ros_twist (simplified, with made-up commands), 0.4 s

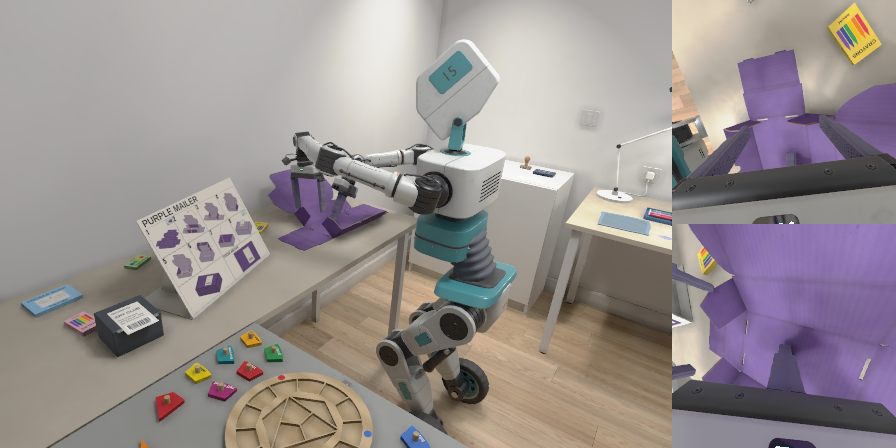R 529 53 16, 1 51 -86, -1 -86 -51, 0. L 552 173 101, -17 1 -98, 98 -8 -17, 128. Base. Camera -493 1387 734, 55 -73 -40, -79 -62 4

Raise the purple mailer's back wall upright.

right_twist: {linear: {x: 0.000, y: 0.000, z: 0.000}, angular: {x: 0.00, y: 0.00, z: 0.00}}
right_gripper: {position: 0.000}
left_twist: {linear: {x: -0.061, y: 0.004, z: -0.027}, angular: {x: -0.03, y: -0.35, z: 0.00}}
left_gripper: {position: 0.104}
cmd_vel: {linear: {x: 0.000, y: 0.000}, angular: {z: 0.000}}
